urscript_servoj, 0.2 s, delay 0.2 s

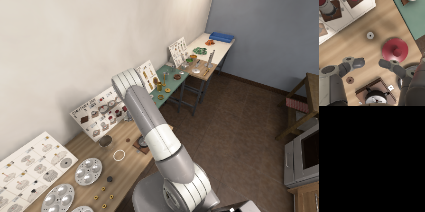R joints -11 56 -12 96 -141 -20 -104, 695 21 89, 25 1 -97, -11 -99 -4, 33, tips 0 -29 158, 30 125 156, 0 27 160, -30 123 159. Torso joints 927. Base. Camera 11 122 975, 61 -30 -74, -44 -90 0
servoj([-0.1918, 0.9776, -0.2111, 1.6696, -2.4653, -0.3413, -1.8205])
rq_move(200)
set_thumb([0.000, -0.029, 0.158])
set_index([0.030, 0.125, 0.156])
set_middle([0.000, 0.027, 0.160])
set_ring([-0.030, 0.123, 0.159])
set_torso([0.927])
set_base([0.000, 0.000, 0.0000])

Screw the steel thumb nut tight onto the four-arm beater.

servoj([-0.2199, 1.2162, -0.3263, 1.2033, -2.4587, -0.8367, -1.9308])
rq_move(199)
set_thumb([0.000, -0.030, 0.158])
set_index([0.030, 0.125, 0.157])
set_ring([-0.030, 0.125, 0.156])
set_base([0.000, 0.000, 0.0002])
